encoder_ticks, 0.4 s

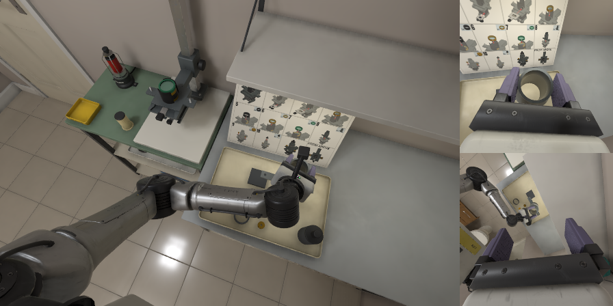R joints 125 6 -92 57 -59 100 -21, 554 18 711, 6 15 -99, 97 -23 2, 94. L joints 33 7 -67 108 -17 -83 -119, 488 -70 244, 84 -14 -52, -16 -99 0, 57. Torso joints 631. Base. Head 24 66. Camera 214 24 817, 37 17 -91, 41 -91 0
3466,2117,996,2701,1382,3183,1815,94,2422,2133,1285,3274,1852,1098,689,57,631,0,0,2048,2322,2799

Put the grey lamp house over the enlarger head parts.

3466,2117,996,2700,1382,3184,1814,94,2431,2274,1367,3448,1958,1062,632,47,631,0,0,2048,2322,2799
